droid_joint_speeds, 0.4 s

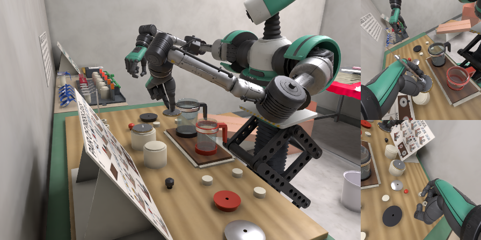R joints 96 75 -72 105 99 -68 -9, 512 -278 224, -1 0 -100, 77 64 0, 11, tips 17 28 106, 17 66 108, 7 43 74, -10 40 66, -22 39 60. L joints 83 30 -52 71 107 -102 -42, 512 109 216, -28 1 -96, 4 100 0, 8, tips 13 -36 124, 23 -58 125, 7 -60 125, -10 -43 56, -22 -42 51. Torso joints 232. Base. Camera 799 831 466, -38 -85 -36, -92 40 1

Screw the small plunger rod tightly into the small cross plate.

[0.00, 0.00, 0.00, 0.00, 0.00, 0.00, 0.00, 0.88, 0.000, 0.000, 0.000, 0.000, 0.000, 0.000, 0.000, 0.000, 0.000, 0.000, 0.000, 0.000, 0.000, 0.000, 0.000, -0.41, 0.52, 0.20, 1.11, 0.15, 0.22, 0.48, 1.00, 0.003, 0.003, 0.000, 0.001, -0.003, 0.000, 0.000, 0.000, 0.000, 0.000, 0.000, 0.000, 0.000, 0.000, 0.000, 0.000, 0.000, 0.000, 0.000]
